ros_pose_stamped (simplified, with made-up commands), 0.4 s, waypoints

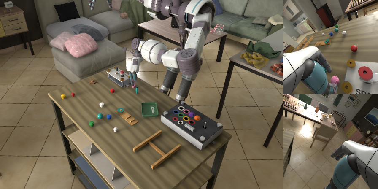R 419 -459 1313, -1 0 -100, 90 -44 -1, 119, tips 21 -14 152, 30 130 154, 6 130 155. L 537 75 951, 1 0 -100, -74 -67 -1, 23, tips 21 -28 153, 22 -88 155, 9 -54 93. Base. Camera 1390 1165 1862, -52 -61 -60, -76 65 0
right_pose: {position: {x: 0.4187, y: -0.4585, z: 1.3129}, orientation: {x: -0.848, y: -0.530, z: 0.002, w: 0.003}}
right_gripper: {position: 0.1190}
right_thumb: {thumb_x: 0.0213, thumb_y: -0.0136, thumb_z: 0.1519}
right_index: {index_x: 0.0299, index_y: 0.1296, index_z: 0.1536}
right_middle: {middle_x: 0.0057, middle_y: 0.1303, middle_z: 0.1545}
left_pose: {position: {x: 0.5369, y: 0.0754, z: 0.9510}, orientation: {x: -0.914, y: 0.406, z: -0.005, w: 0.001}}
left_gripper: {position: 0.0226}
left_thumb: {thumb_x: 0.0214, thumb_y: -0.0280, thumb_z: 0.1531}
left_index: {index_x: 0.0221, index_y: -0.0882, index_z: 0.1550}
left_middle: {middle_x: 0.0089, middle_y: -0.0539, middle_z: 0.0931}
base: {forward: 0.0000, left: 0.0000, turn_left: 0.000}

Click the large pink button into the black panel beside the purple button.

right_pose: {position: {x: 0.4191, y: -0.4587, z: 1.3126}, orientation: {x: -0.848, y: -0.530, z: 0.002, w: 0.003}}
right_index: {index_x: 0.0300, index_y: 0.1295, index_z: 0.1536}
left_pose: {position: {x: 0.5364, y: 0.0762, z: 0.9288}, orientation: {x: -0.914, y: 0.406, z: -0.001, w: 0.002}}
left_gripper: {position: 0.0224}
left_thumb: {thumb_x: 0.0215, thumb_y: -0.0276, thumb_z: 0.1532}
left_index: {index_x: 0.0220, index_y: -0.0883, index_z: 0.1550}
left_middle: {middle_x: 0.0088, middle_y: -0.0544, middle_z: 0.0927}
